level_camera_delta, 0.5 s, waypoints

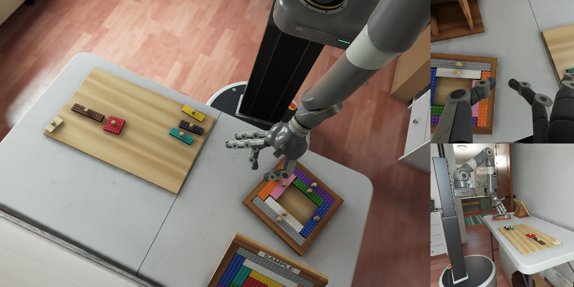R 238 905 346, -35 87 -34, -74 -3 67, 25, tips 0 -25 176, 30 122 159, 0 23 178, -30 125 157. Camera 1015, 9 90 42, 99 -10 0

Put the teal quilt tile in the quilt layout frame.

R332501590497481504500t500500500i500503497m500499500r500500500
